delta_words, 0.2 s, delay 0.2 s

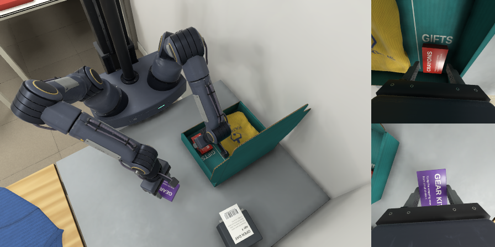R -78 863 241, 19 98 -9, -45 0 -90, 64. L 81 940 466, -18 94 29, -85 0 -52, 70. Base. Camera 985, 0 86 51, 100 0 0

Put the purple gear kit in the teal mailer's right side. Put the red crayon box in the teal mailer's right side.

R right 0 close 5 L right 3 up 36 near 1 tipnear 1 tipright 1 B500500500
